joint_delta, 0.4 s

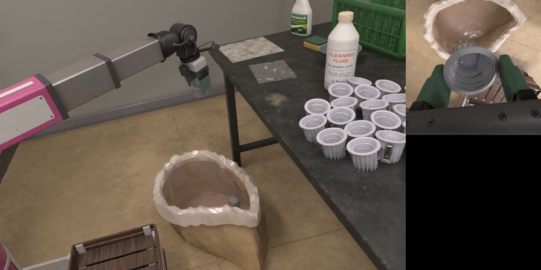R joints -26 94 142 142 0 -84 -3, 707 376 799, 16 8 -98, 48 -88 1, 66. Camera 554 -639 1263, 11 83 -55, 97 -22 -14

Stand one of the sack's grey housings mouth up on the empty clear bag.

R515549530530503454495494
